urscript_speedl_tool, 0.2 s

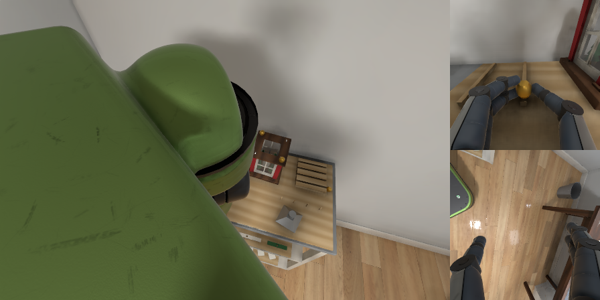R 406 887 -249, 43 90 2, 90 -43 3, 126, tips 0 -75 146, 12 74 147, -12 74 147. L 14 959 585, 25 20 95, 95 14 -28, 16, tips 0 18 145, 12 -16 146, -12 -15 146. Base. Head 68 55. Camera 998, 0 82 58, 100 0 0

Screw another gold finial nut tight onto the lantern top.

speedl(in_tool([0.000, 0.000, 0.000, 0.00, 0.00, 0.00]), a=5) # right
rq_move(0) # right
set_thumb([0.000, 0.000, 0.000]) # right
set_index([0.000, 0.000, 0.000]) # right
set_middle([0.000, 0.000, 0.000]) # right
speedl(in_tool([-0.002, 0.000, 0.000, 0.00, 0.00, 0.00]), a=5) # left
rq_move(253) # left
set_thumb([0.000, 0.000, 0.000]) # left
set_index([0.000, 0.000, 0.000]) # left
set_middle([0.000, 0.000, 0.000]) # left
set_base([0.000, 0.000, 0.00])
set_head([0.00, 0.00])
